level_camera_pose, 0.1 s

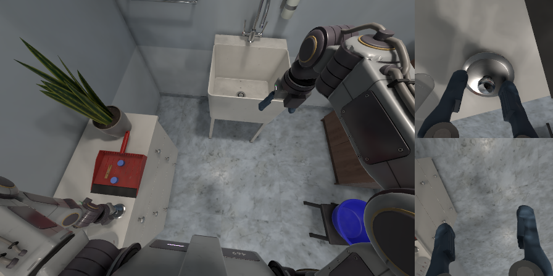R 204 345 232, 0 100 0, 99 0 -11, 72. L -438 734 -90, -4 100 -8, 74 8 67, 37. Base. Camera 1584, 0 93 36, 100 0 0
R551586308500600500599500489072 L390683227496600492574508567037 B500500500

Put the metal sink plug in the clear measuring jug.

L390683228496600492574508567014
